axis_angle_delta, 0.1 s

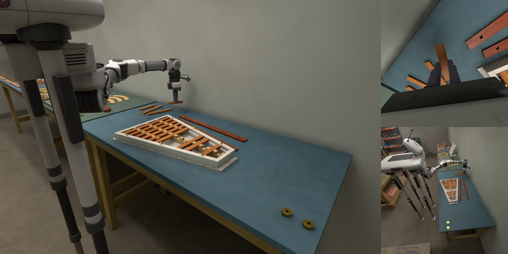R 869 221 86, 1 0 -100, -51 -86 0, 18. Base. Camera -69 -745 468, 69 61 -39, 67 -75 -1

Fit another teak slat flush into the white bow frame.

position: -2.7 -4.9 2.1; rotation: 0.10 0.22 0.97 2.1; gripper: 0.0
base: 0.0 0.0 0.0
